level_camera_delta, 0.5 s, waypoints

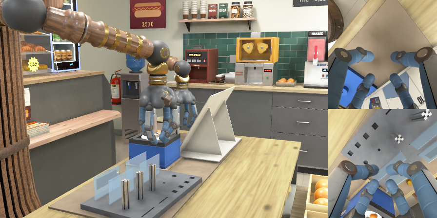R -20 313 1173, 0 100 0, -88 0 47, 28, tips 0 -24 178, 24 0 178, 0 24 178, -24 0 179. L 90 406 1795, 0 100 0, 41 0 91, 54, tips 0 36 179, 37 0 179, 0 -37 179, -36 0 179. Base. Camera 493, 0 18 98, 100 1 0

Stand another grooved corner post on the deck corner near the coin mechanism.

R481544423499502501501t500500500i500500500m500501500r500500499 L500500500500500500501t500501500i501500499m500500500r500500500 B500500500
